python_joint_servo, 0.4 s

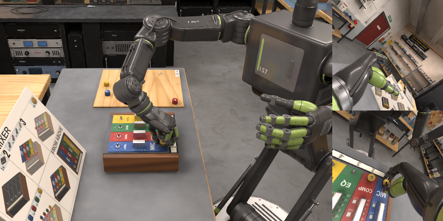R joints 93 26 -109 72 136 -81 -102, 463 -103 94, -1 -2 -100, -75 67 0, 17, tips 15 30 124, 24 62 125, 6 62 125, -10 43 56, -22 42 51. L joints 21 28 19 138 43 -61 92, 469 257 419, 63 -77 9, -76 -64 -13, 96, tips 15 12 123, 21 -106 124, 4 -106 125, -13 -107 122, -28 -104 102. Torso joints 456. Base. Camera 951 600 782, -48 -68 -55, -82 57 2
right.servo_j([1.630, 0.458, -1.901, 1.255, 2.369, -1.410, -1.783])
right.gripper.move(0.017)
right.move_thumb(0.015, 0.030, 0.124)
right.move_index(0.024, 0.062, 0.125)
right.move_middle(0.006, 0.062, 0.125)
right.move_ring(-0.010, 0.043, 0.056)
right.move_little(-0.022, 0.042, 0.051)
left.servo_j([0.375, 0.481, 0.338, 2.407, 0.752, -1.073, 1.597])
left.gripper.move(0.096)
left.move_thumb(0.015, 0.012, 0.123)
left.move_index(0.021, -0.106, 0.124)
left.move_middle(0.004, -0.106, 0.125)
left.move_ring(-0.013, -0.107, 0.122)
left.move_little(-0.028, -0.104, 0.102)
torso.move(0.456)
base.move(0.000, 0.000, 0.000)

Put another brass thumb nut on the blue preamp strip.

right.servo_j([1.762, 0.701, -2.059, 1.664, 2.262, -0.755, -0.977])
right.gripper.move(0.002)
right.move_thumb(0.017, 0.043, 0.120)
right.move_index(0.023, 0.055, 0.123)
right.move_middle(0.006, 0.055, 0.122)
right.move_ring(-0.011, 0.043, 0.056)
left.servo_j([0.378, 0.481, 0.336, 2.406, 0.752, -1.075, 1.599])
